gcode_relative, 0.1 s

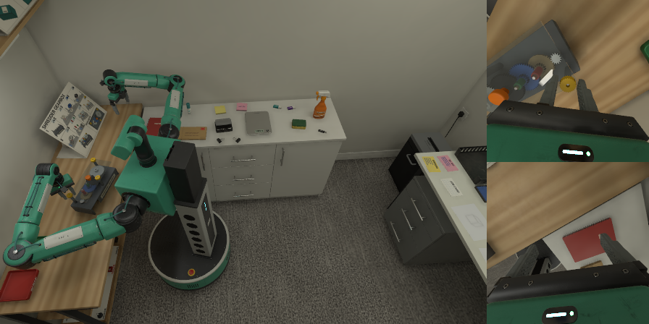R 457 -463 214, 1 0 -100, -8 -100 0, 110. L 482 144 140, 1 0 -100, 64 77 1, 34. Base. Camera -552 720 1406, 13 -60 -79, -98 -20 0

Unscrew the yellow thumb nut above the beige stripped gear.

T2 G91 G1 X0.0 Y0.0 Z0.0 A0.0 B0.0 C0.0 S0.0
